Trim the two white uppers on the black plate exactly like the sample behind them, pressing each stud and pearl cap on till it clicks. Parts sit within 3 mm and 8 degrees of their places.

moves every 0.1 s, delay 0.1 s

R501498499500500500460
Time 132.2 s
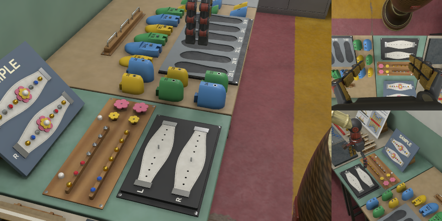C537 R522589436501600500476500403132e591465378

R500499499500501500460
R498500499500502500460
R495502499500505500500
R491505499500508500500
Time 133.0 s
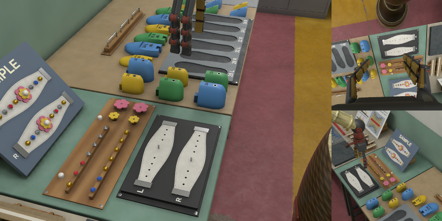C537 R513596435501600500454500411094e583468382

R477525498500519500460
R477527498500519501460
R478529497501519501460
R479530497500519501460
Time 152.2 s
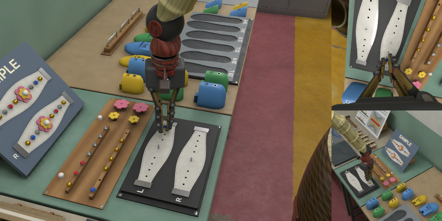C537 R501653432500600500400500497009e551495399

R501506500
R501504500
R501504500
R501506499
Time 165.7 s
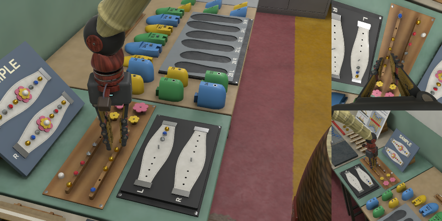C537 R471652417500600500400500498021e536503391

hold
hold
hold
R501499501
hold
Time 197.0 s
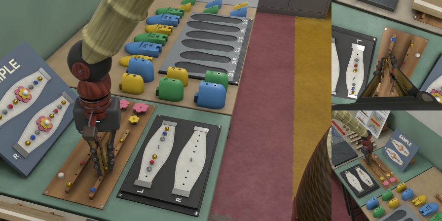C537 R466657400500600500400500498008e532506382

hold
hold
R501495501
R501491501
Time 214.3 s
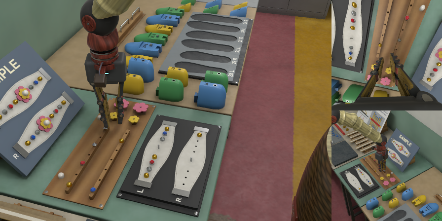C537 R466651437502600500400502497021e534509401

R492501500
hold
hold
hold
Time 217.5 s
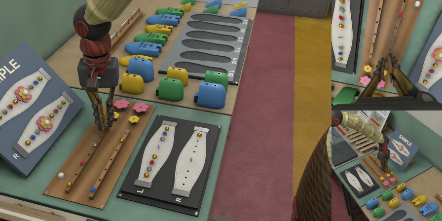C537 R462654437500600500400500497009e532513401

R520487496
R530494494
R538497493
R545499491
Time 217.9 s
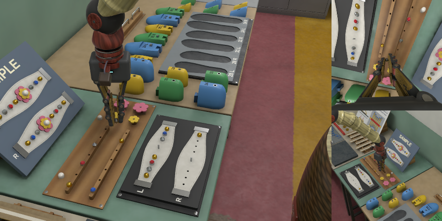C537 R474650435500600500400500497009e539504400

R548498491
R550499490
R550499490
R550499490
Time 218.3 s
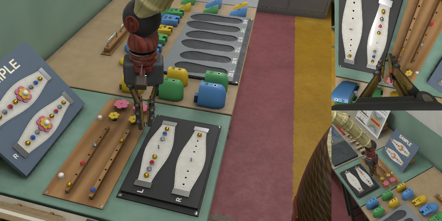C537 R491650432499600500400499497009e547498398

R549499491
R548500491
R544501491
R537502493
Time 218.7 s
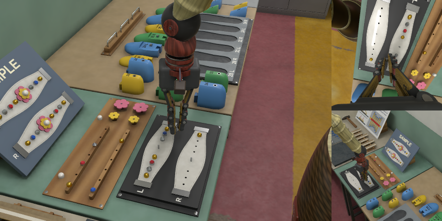C537 R513650427499600500400499497009e559490397

R530502494
R520502496
R512501498
R506500499
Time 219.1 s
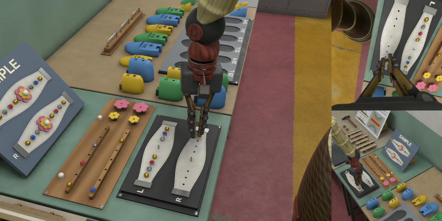C537 R522651425500600500400500497009e562489396

hold
hold
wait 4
R501503499
R501508499
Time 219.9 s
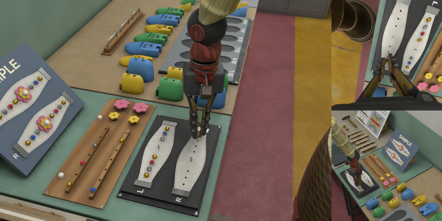C537 R523651425500600500400500497009e563489396

R501509499
R500506499
R500504500
R501504500
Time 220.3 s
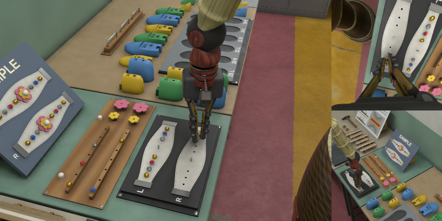C537 R523655425500600500400500497009e561491398

R501506500
R501508499
R501510499
R501512499
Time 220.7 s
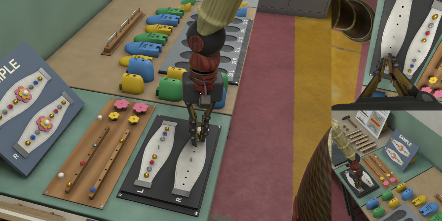C537 R523658425500600500400500497009e559493399

hold
hold
R501512499
hold
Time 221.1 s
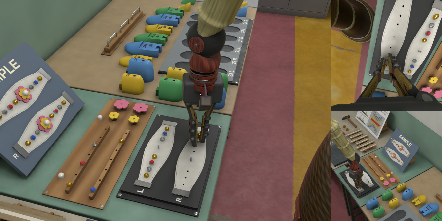C537 R523658425500600500400500497009e559494399

R501510499
R501508499
R501504499
R501502499
R501499499
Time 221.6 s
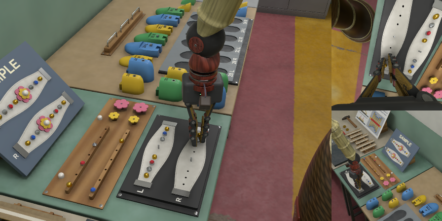C537 R523658425500600500400500497009e559493399

R501497499
R501496499
hold
hold
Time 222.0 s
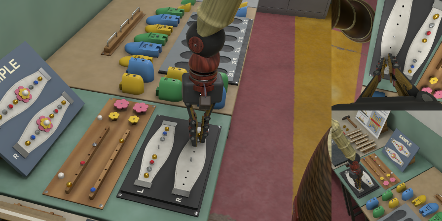C537 R523658425500600500400500497009e559493399

R501496499500500500512
hold
hold
hold
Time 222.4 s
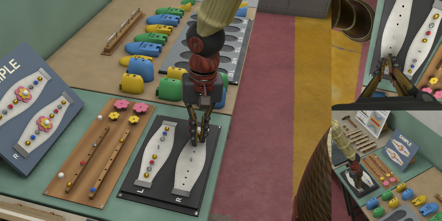C537 R523658425500600500400500497011e559493399

hold
hold
R500497500
R501493499
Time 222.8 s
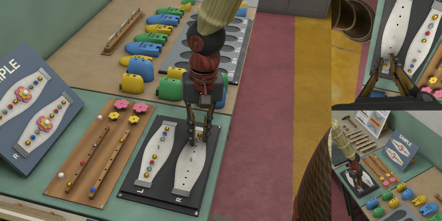C537 R523657425500600500400500497021e560493399

R501488499
R500483499
R495483498
R489486496
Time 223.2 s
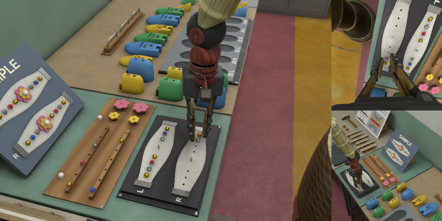C537 R522652425500600500400500497021e562490397

R480491493
R471495491
R463498488
R456499486
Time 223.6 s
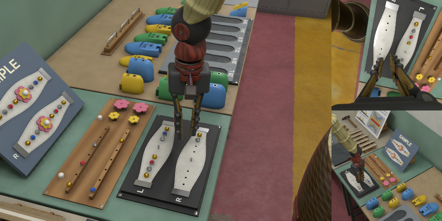C537 R513649422501600500400501497021e559489394

R452498485
R451498485
R450498485
R451498485
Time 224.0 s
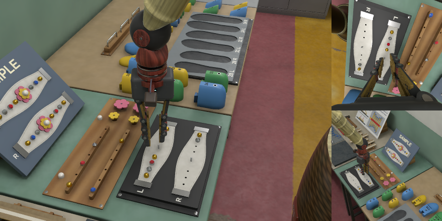C537 R492650416501600500400501497021e549494391

R450498485
R451498485
R452499485
R454500486
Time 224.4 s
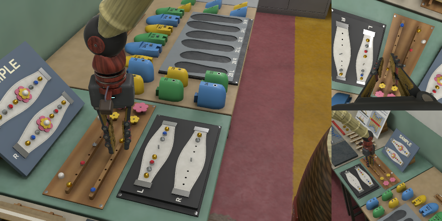C537 R468650410501600500400501497021e536502386

R460502488
R467504490
R477504493
R485503496
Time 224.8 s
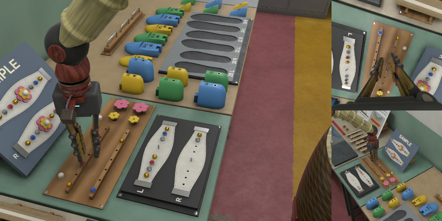C537 R454652406501600500400501497021e529508384

R493501498
hold
hold
hold
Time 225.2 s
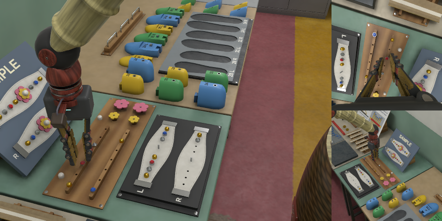C537 R451652405501600500400501497021e527511384

hold
R501499501
R502499502
R502498502
hold
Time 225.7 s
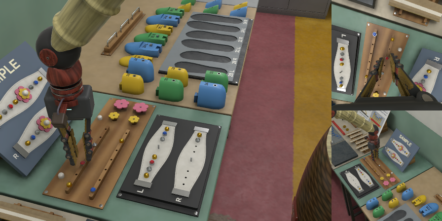C537 R451653405500600500400500497021e527511384

hold
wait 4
R501503500
R501507500
R501509500
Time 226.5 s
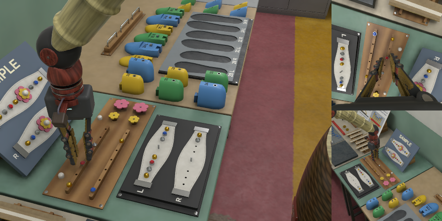C537 R451653405500600500400500497021e527511384

R500508501
R501505501
R501502501
R501500500
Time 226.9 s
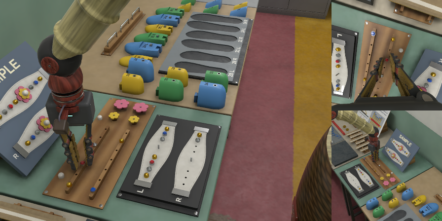C537 R451657405501600500400501497021e525514384

R501499500500500501479
hold
hold
hold
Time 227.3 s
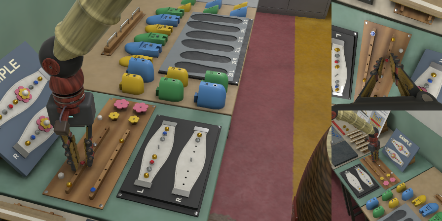C537 R451657405500600500400500497018e525514384

hold
hold
hold
hold
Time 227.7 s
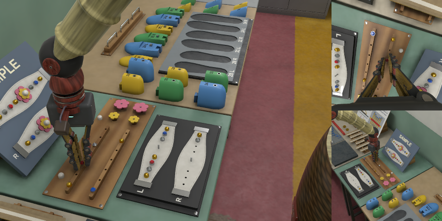C537 R451657405500600500400500497010e525514384

hold
hold
R501495500
R502490501
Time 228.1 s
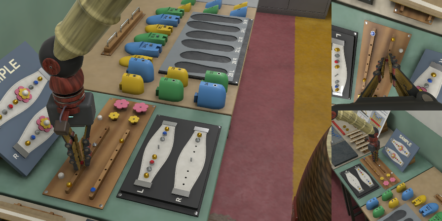C537 R451657405500600500400500497009e525514384

R503484501
R506482502
R513484503
R521488505
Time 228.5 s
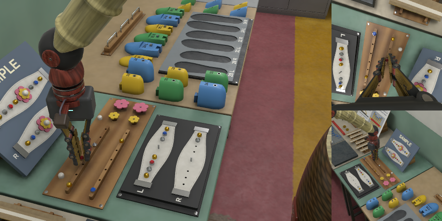C537 R452652405499600500400499497009e528510384

R529493507
R536496508
R544499510
R547499511
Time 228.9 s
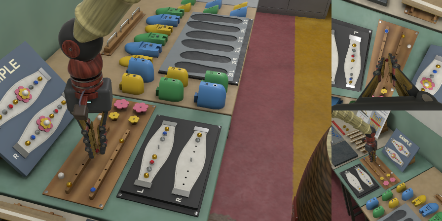C537 R463650408499600500400499497009e534503385

R549499511
R548498512
R549499511
R549499511
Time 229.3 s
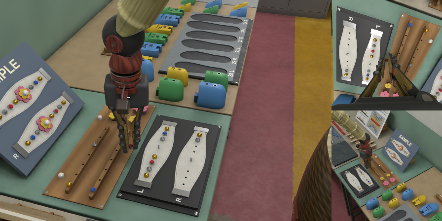C537 R483650412499600500400499497009e544496388

R549499511
R548499511
R546500510
R543501509
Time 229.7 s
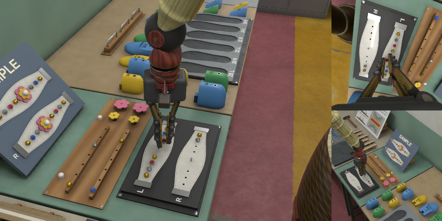C537 R505650417499600500400499497009e556490391

R536502508
R528502507
R519502504
R512501502
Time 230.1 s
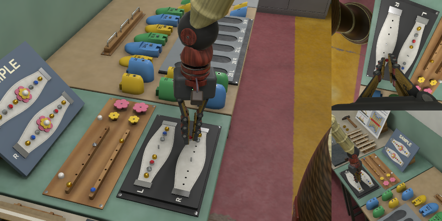C537 R519651420499600500400499497009e562488393

hold
R503499500
hold
hold
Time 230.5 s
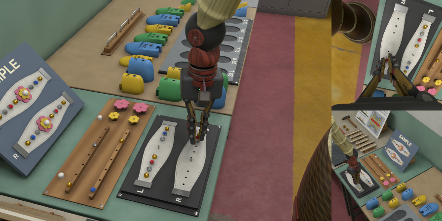C537 R521651420500600500400500497009e562488394

hold
hold
R500498499
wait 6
R501504499
R501508499
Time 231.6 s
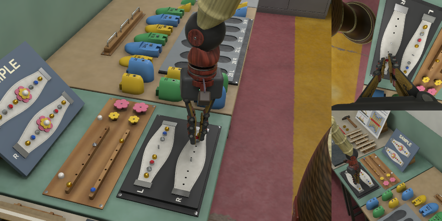C537 R521651420500600500400500497009e562488394

R501509499
R500506500
R501504500
R502504500
